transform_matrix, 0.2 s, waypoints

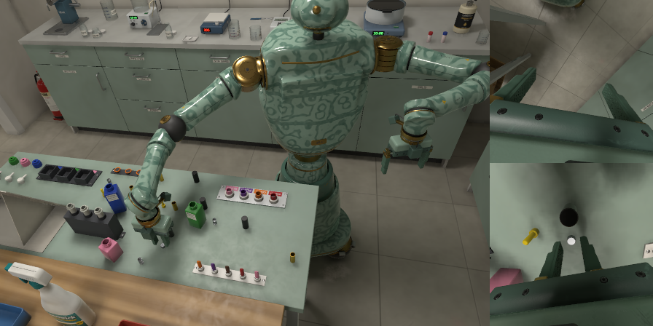R 465 -601 31, -1 -1 -100, 35 94 -1, 30. L 399 198 132, 0 0 -100, 0 100 0, 110. Base. Camera 1125 -323 952, -72 2 -69, 12 99 -9
right matrix: -0.936 0.352 -0.008 0.465 0.352 0.936 -0.005 -0.601 0.006 -0.008 -1.000 0.031; gripper: 0.030
left matrix: -1.000 0.000 -0.001 0.399 0.000 1.000 0.000 0.198 0.001 0.000 -1.000 0.132; gripper: 0.110
base: 0.000 0.000 0.000

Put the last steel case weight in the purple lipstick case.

right matrix: -0.933 0.359 0.001 0.465 0.359 0.933 -0.006 -0.601 -0.003 -0.005 -1.000 0.016; gripper: 0.000
left matrix: -1.000 0.000 -0.001 0.399 0.000 1.000 0.000 0.198 0.001 0.000 -1.000 0.133
